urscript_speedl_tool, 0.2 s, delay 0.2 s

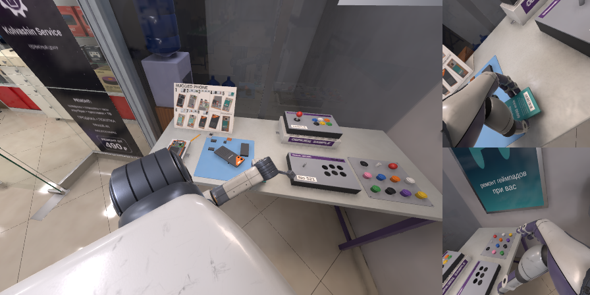R 475 255 65, 18 57 80, 98 -7 -18, 96, tips 15 -12 123, 21 106 124, 4 106 125, -13 107 122, -28 104 102. L 196 640 422, -4 100 2, -24 1 -97, 53, tips 15 -12 125, 24 -80 126, 6 -80 125, -10 -41 61, -21 -40 55. Base. Head 57 46. Camera 671, 0 72 69, 100 0 0

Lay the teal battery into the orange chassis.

speedl(in_tool([0.000, 0.000, 0.000, 0.00, 0.00, 0.00]), a=5) # right
rq_move(0) # right
set_thumb([0.000, 0.000, 0.000]) # right
set_index([0.000, 0.000, 0.000]) # right
set_middle([0.000, 0.000, 0.000]) # right
set_ring([0.000, 0.000, 0.000]) # right
set_little([0.000, 0.000, 0.000]) # right
speedl(in_tool([-0.212, -0.005, -0.029, 0.01, 0.02, 0.62]), a=5) # left
rq_move(153) # left
set_thumb([0.000, 0.000, 0.000]) # left
set_index([0.000, 0.000, 0.000]) # left
set_middle([0.000, 0.000, 0.000]) # left
set_ring([0.000, 0.000, 0.000]) # left
set_little([0.000, 0.000, 0.000]) # left
set_base([0.000, 0.000, 0.00])
set_head([0.00, 0.00])
